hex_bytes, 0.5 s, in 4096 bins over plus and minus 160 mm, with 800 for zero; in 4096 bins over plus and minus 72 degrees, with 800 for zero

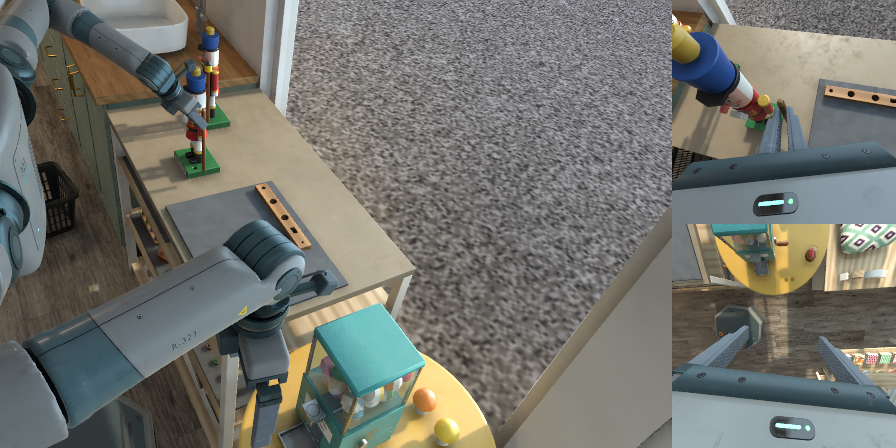R -8 685 397, 0 100 0, 33 0 -94, 128. L -254 941 1403, 36 82 45, 78 0 -63, 10. Base. Camera 1168, 11 67 74, 99 -16 0

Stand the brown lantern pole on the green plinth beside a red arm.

8057FD8018008008000007D76678958017FD7FFFFF800800800
